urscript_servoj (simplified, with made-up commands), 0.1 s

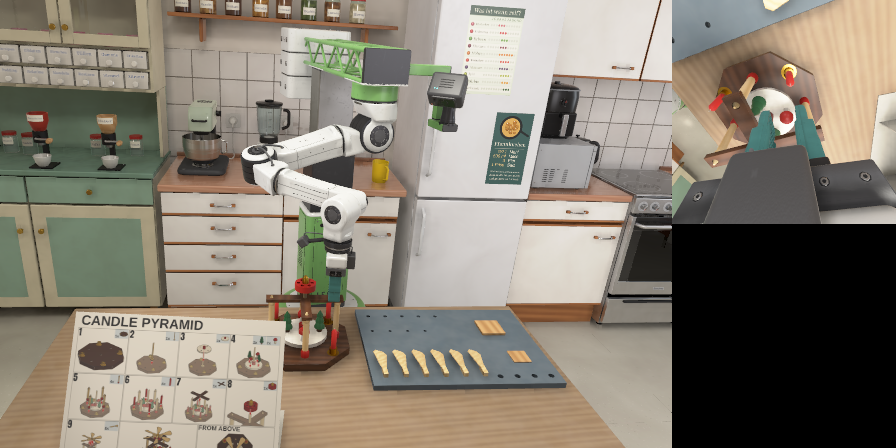R joints 85 79 -102 124 74 -87 -29, 711 -219 195, -1 0 -100, 94 -33 -1, 26. Torso joints 528. Base. Camera 1811 -602 834, -88 30 -36, 30 95 6
servoj([1.4785, 1.3811, -1.7833, 2.1673, 1.2986, -1.5123, -0.5145])
rq_move(184)
set_torso([0.528])
set_base([0.000, 0.000, 0.0000])

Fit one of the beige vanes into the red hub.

servoj([1.4347, 1.3715, -1.8032, 2.1354, 1.2816, -1.4840, -0.6615])
set_base([0.000, 0.000, -0.0001])
